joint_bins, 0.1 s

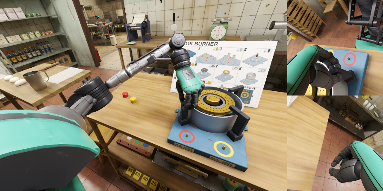R joints 112 72 -92 109 75 -70 41, 547 -297 179, -1 0 -100, 100 0 -1, 0, tips 15 38 124, 16 55 126, 6 44 74, -10 40 66, -21 39 60. L joints 74 49 -50 87 111 -104 -80, 478 214 130, 2 -1 -100, 49 87 0, 9, tips 15 -34 124, 24 -59 125, 5 -59 125, -10 -43 56, -22 -42 51. Torso joints 221. Base. Head 43 30. Camera 134 62 446, 55 60 -58, 68 -73 -10

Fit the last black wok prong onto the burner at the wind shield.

128 128 128 128 128 128 128 0 128 128 128 128 128 128 128 128 128 128 128 128 128 128 128 128 129 129 129 128 129 130 30 128 128 128 128 128 128 128 127 128 128 128 128 128 128 128 128 128 128 128 128 128
